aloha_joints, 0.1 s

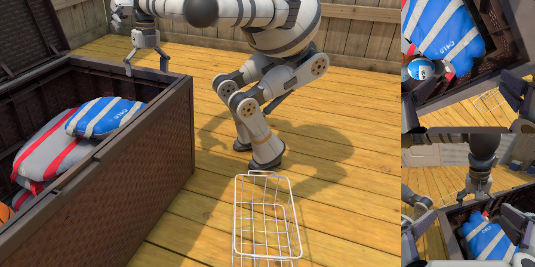R joints 124 52 105 88 145 73 -80, 492 -98 659, -18 88 -43, 96 26 13, 120. L joints 142 17 82 93 91 89 -2, 502 53 538, 10 12 -99, -97 -21 -12, 120. Torso joints 124. Camera 701 1130 1010, -28 -78 -56, -94 35 -1
[2.473, 0.297, 1.435, 1.625, 1.593, 1.562, -0.033, 1.00, 2.168, 0.906, 1.831, 1.538, 2.522, 1.269, -1.400, 1.00, 0.124]

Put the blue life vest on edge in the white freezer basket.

[2.424, 0.234, 1.480, 1.578, 1.505, 1.496, -0.088, 1.00, 2.167, 0.906, 1.831, 1.538, 2.523, 1.270, -1.402, 1.00, 0.125]
